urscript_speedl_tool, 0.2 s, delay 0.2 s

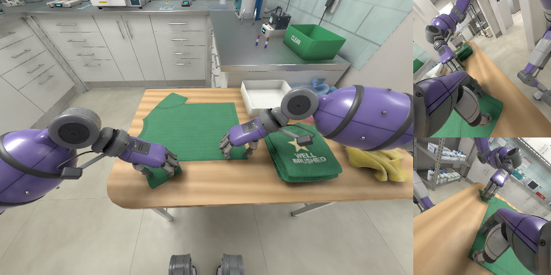R 100 389 238, -2 100 0, -100 -2 -4, 44, tips 15 17 125, 21 76 125, 4 77 125, -12 77 122. L -139 390 172, 3 100 0, -100 3 -4, 44, tips 15 -17 124, 21 -76 126, 4 -76 125, -12 -77 122. Base. Head 0 52. Camera 1205, 0 78 62, 100 0 0

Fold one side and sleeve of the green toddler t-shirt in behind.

speedl(in_tool([0.001, 0.011, -0.002, 0.00, 0.00, 0.00]), a=5) # right
rq_move(255) # right
set_thumb([0.012, 0.096, -0.037]) # right
set_index([0.000, -0.059, -0.015]) # right
set_middle([0.000, -0.036, -0.007]) # right
set_ring([0.000, -0.008, 0.000]) # right
speedl(in_tool([0.001, -0.012, 0.000, 0.00, 0.00, 0.00]), a=5) # left
rq_move(255) # left
set_thumb([0.008, -0.097, -0.032]) # left
set_index([0.000, 0.058, -0.015]) # left
set_middle([0.000, 0.035, -0.008]) # left
set_ring([0.000, 0.008, 0.000]) # left
set_base([0.000, 0.000, 0.00])
set_head([0.00, 0.00])
